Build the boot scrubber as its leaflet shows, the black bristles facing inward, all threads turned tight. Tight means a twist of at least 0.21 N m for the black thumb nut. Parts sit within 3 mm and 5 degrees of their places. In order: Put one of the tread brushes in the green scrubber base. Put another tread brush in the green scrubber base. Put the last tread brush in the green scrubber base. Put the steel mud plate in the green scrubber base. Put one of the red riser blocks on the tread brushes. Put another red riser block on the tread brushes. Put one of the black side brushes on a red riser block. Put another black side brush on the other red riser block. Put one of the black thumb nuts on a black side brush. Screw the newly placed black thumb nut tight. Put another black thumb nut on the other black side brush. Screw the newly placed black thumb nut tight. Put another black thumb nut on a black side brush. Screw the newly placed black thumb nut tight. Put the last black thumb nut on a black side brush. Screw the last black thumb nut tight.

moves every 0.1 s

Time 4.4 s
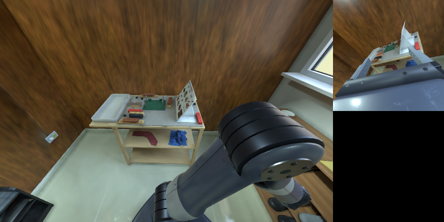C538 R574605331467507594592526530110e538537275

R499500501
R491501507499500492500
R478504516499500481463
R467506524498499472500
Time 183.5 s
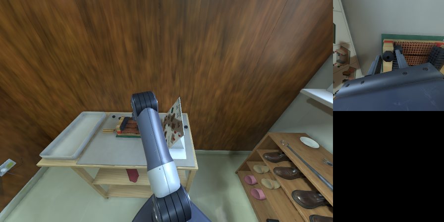C538 R454665409500600500408500461042e480564340

R501499499500445500500
R501499499500445499500
R500500499500444499500
R500499499500444500500
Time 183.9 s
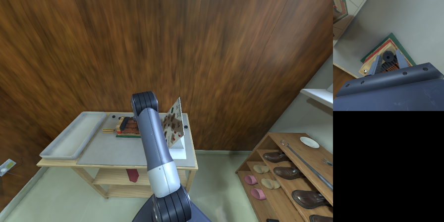C538 R454665409501600499466500406042e480564340

R501499499500444500500
R501499500501444500500
R500499499501444500500
R500499499500444500500
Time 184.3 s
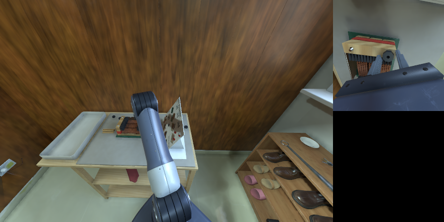C538 R454665409500600500538500408042e480564339

R501499499500445499500
R501500500501445499500
R500499499500446500500
R500499499500457500500
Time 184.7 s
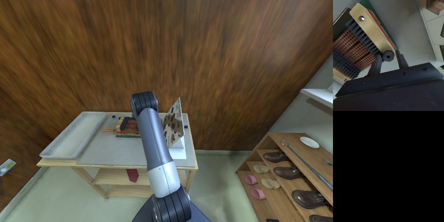C538 R454665409500600500594500466042e480564340

R501499500500471500500
R501499499500486500500
hold
hold
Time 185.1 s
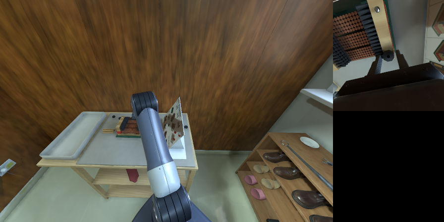C538 R454665409500600499600500502042e480564340

R500499500500500500460
R501499500500500500460
R501500499500500500460
hold
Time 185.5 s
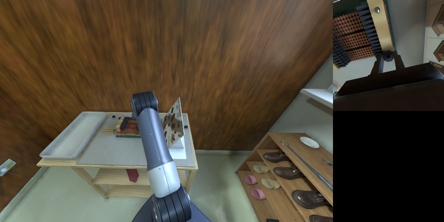C538 R454665409500600499600500502029e480564340

hold
hold
R500500499500523500500
R500500499500547500500
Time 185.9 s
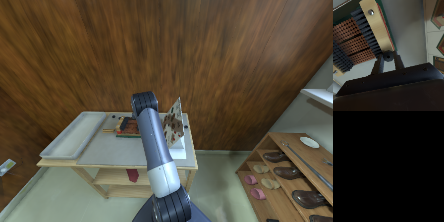C538 R454665409500600499598499479029e480564340

R500500499500555501500
R500500499500556501500
R500500499500555501500
R500500499500555501500
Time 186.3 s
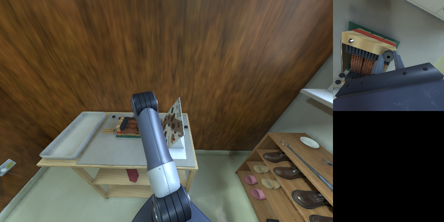C538 R454665409501600499549499413029e480564340

R500500499500556501500
R501500499500555501500
R501500498500556501500
R501500498501556501500
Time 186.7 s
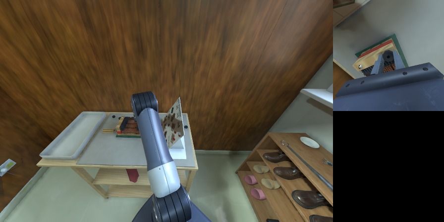C538 R454665409501600499468500405029e480564340

R500500498501555501500
R500500498500555501500
R500500498500555501500
R500500498500556501500
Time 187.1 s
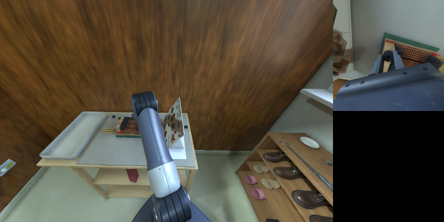C538 R454665409501600500408500460029e480564339

R500500498500555501500
R500500498500556501500
R500500498500556501500
R500500498500555501500
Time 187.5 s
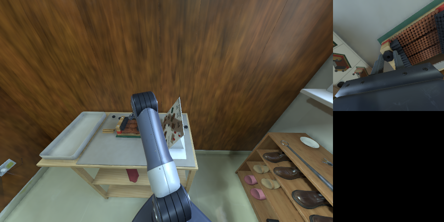C538 R454665409501600500409501541029e480564340

R500500498500556501500
R500500498500556501500
R500500498501556501500
R500500498501556501500
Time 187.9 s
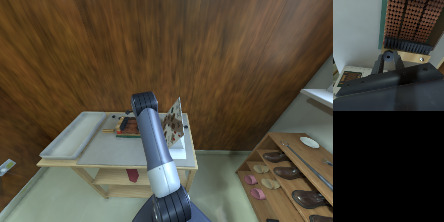C538 R454666409501600499469501595029e480564340

R500500498501556501500
R500500498501556501500
R500500498501556501500
R500500498501554501500
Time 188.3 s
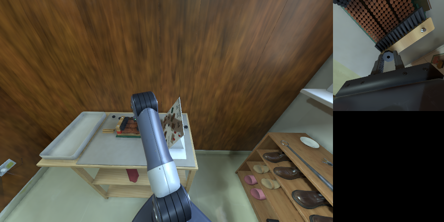C538 R454666409501600499550500587029e480564340

R500500499501543501500
R500500499501524501513
R500500499501491500500
R500500499500461500500
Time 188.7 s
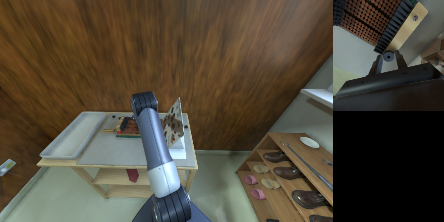C538 R454666409501600499560500580041e480564340

R500499499500446500500
R501499500501445500500
R501498499501445500500
R501499499500445500500
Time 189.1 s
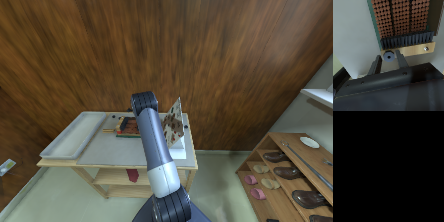C538 R454666409501600500482500598042e480564339

R500499500500445500500
R500499500500445500500
R500499499500445500500
R501499499500445500500
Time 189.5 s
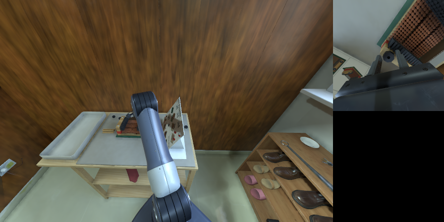C538 R454666409500600500415500552042e480564340

R501499499500444499500
R501500499500445499500
R500500499500445500500
R501499500500444500500
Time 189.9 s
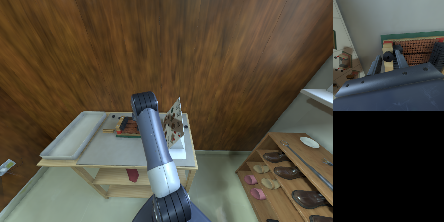C538 R454666409500600500404500471042e480564340

R501499500500445500500
R500499499500446500500
R500499499501445500500
R501499499501445500500
